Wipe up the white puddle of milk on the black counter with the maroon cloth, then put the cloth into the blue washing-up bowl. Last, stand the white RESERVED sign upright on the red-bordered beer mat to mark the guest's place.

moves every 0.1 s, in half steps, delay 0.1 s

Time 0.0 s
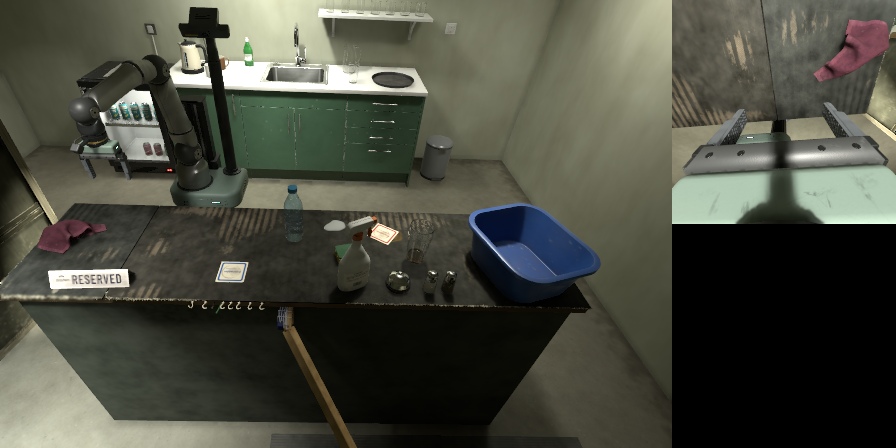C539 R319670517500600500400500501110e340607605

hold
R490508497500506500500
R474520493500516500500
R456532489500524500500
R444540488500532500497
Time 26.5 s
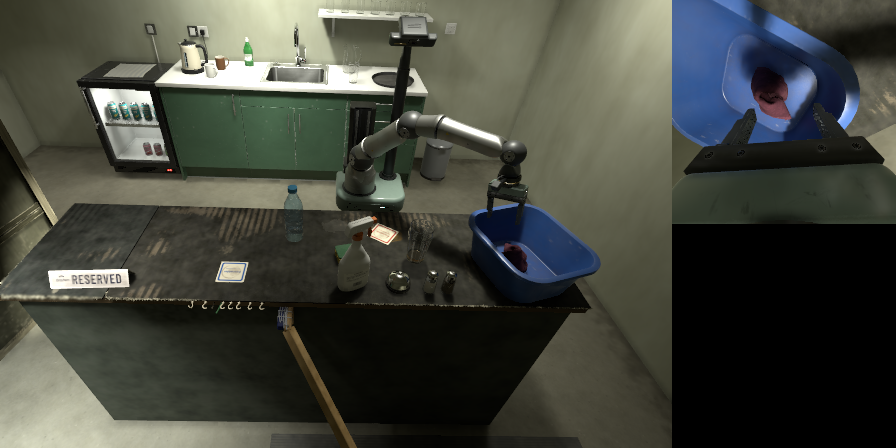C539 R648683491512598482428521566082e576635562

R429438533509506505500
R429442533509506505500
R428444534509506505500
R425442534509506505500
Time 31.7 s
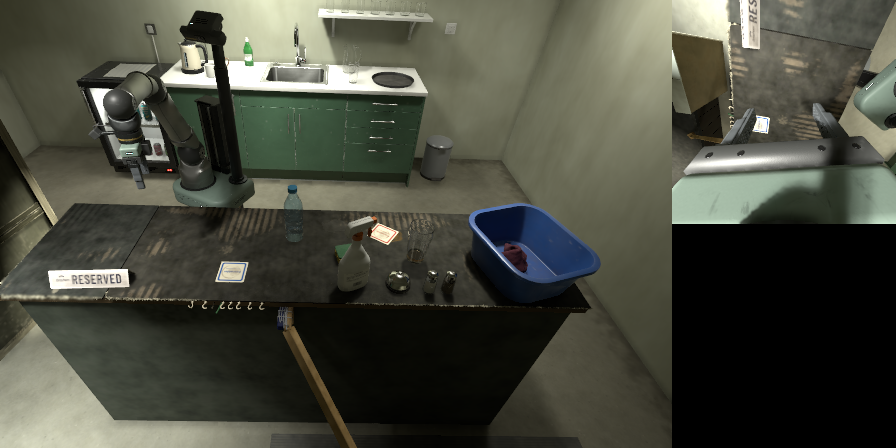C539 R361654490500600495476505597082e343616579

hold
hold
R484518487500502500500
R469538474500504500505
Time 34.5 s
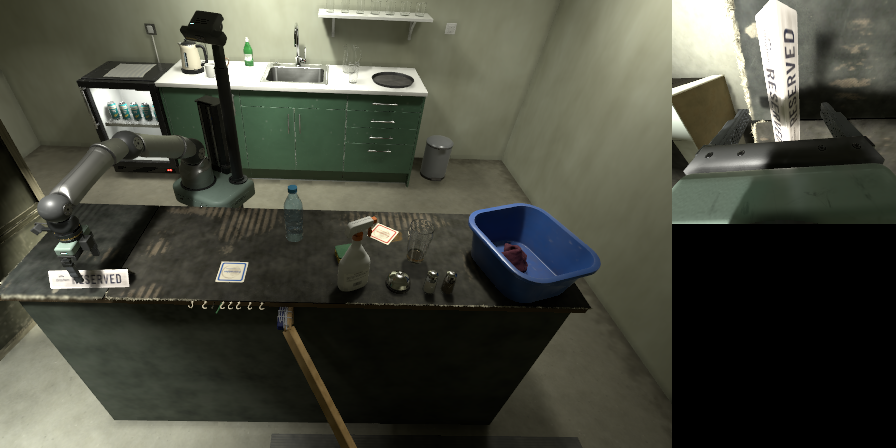C539 R314715454500600500494500600104e326653543

R497558500e486512496
R500548500
R500534500
R500524500
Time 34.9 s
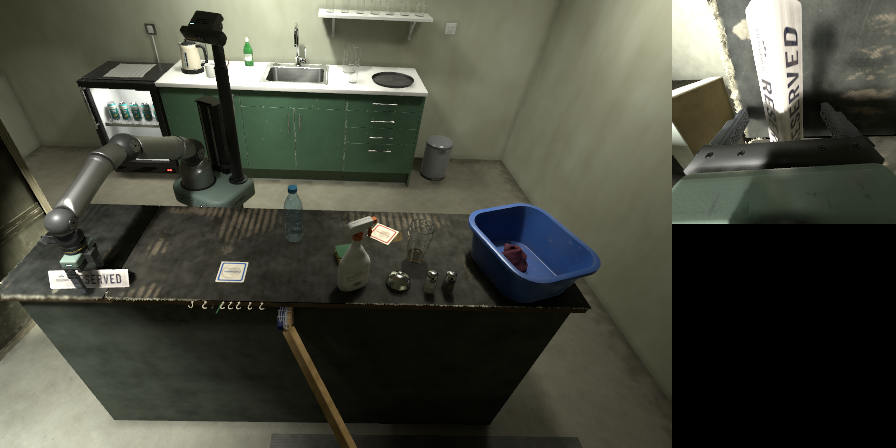C539 R314727454500600500495500600104e323656543

R500514500
hold
R500502500
hold
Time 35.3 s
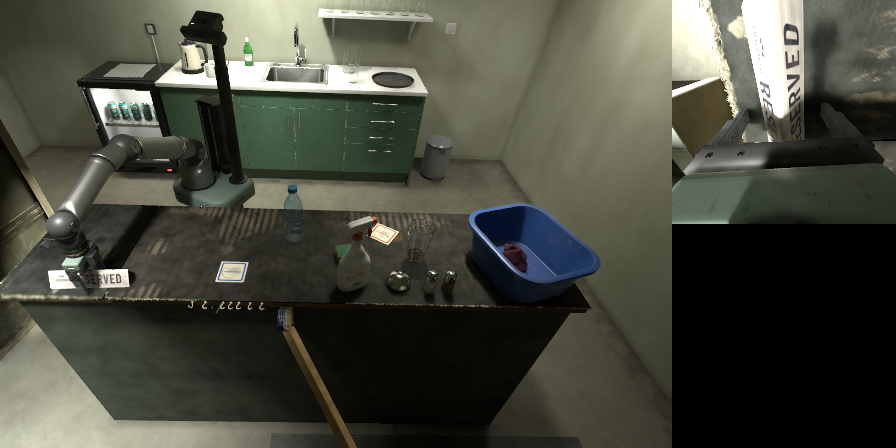C539 R314729454500600500495500600104e323656542

R500502500500500500460
R500502500500500500460
R500502500500500500460
R500502500500500500489
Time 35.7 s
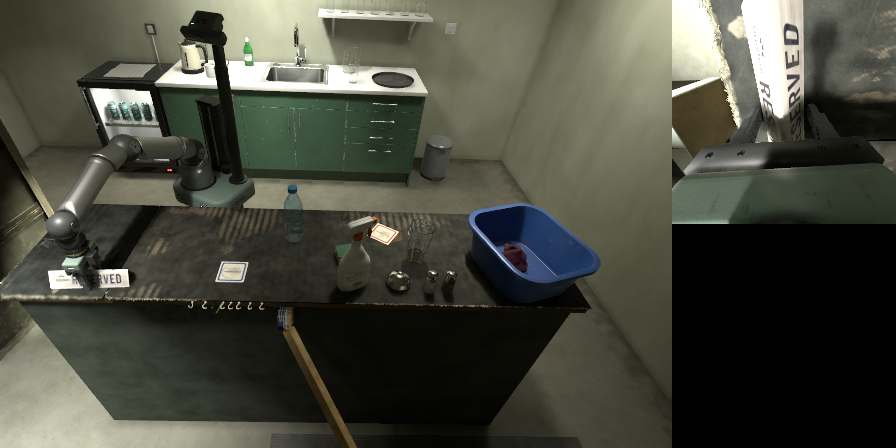C539 R314729454500600500495500600064e323656542

hold
hold
R501498502500502500496
R505478503
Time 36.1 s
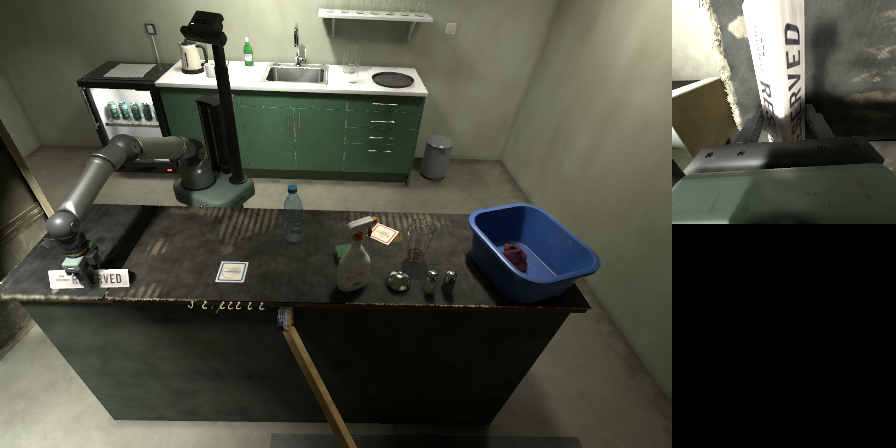C539 R314729454500600500495500600059e323656542

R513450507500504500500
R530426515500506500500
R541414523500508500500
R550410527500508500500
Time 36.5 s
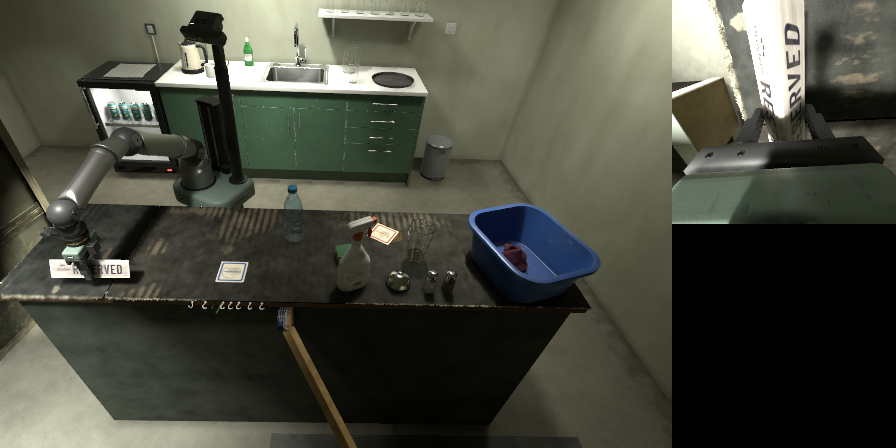C539 R318717456500600500499500600059e325651545

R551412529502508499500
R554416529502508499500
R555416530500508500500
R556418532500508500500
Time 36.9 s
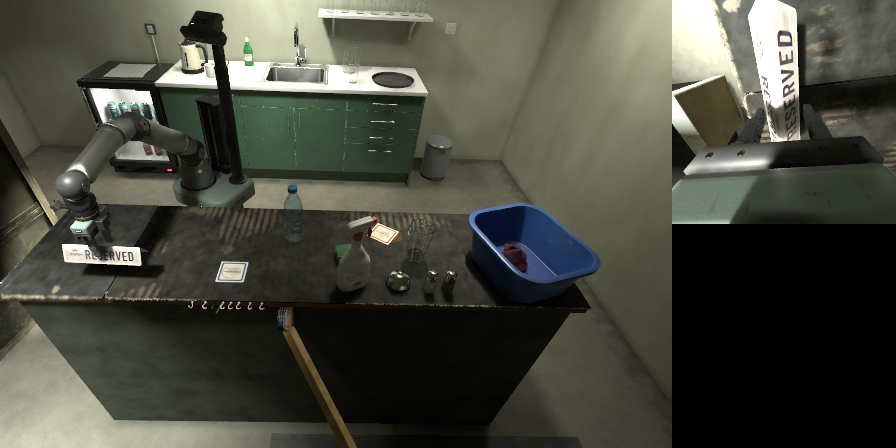C539 R330697462500600500505500600055e331640552

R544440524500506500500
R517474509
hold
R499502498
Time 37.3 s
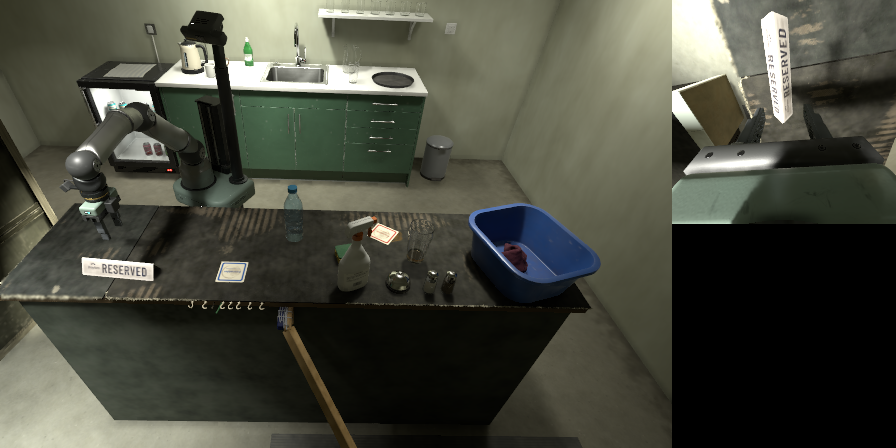C539 R337687466500600500509500600055e336633557

hold
R500502500500500500524
R498524497
R498550491500500500540
